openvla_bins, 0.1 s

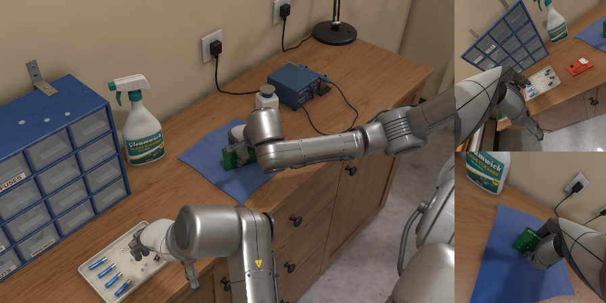R 33 29 1251, 2 73 69, -37 -63 68, 0, tips 18 47 131, 24 60 135, 7 60 135, -11 62 132. L -102 208 864, 2 73 68, 79 41 -46, 104, tips 9 10 133, 25 -112 135, 6 -113 135, -11 -113 131. Base. Camera 904, -2 -73 -69

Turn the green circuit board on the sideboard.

128 128 129 128 128 129 0 128 127 128 128 128 128 128 128 128 128 128 128 128 128 128 128 128 128 255 128 128 128 128 128 128 128 128 128 128 128 128 128 128 128
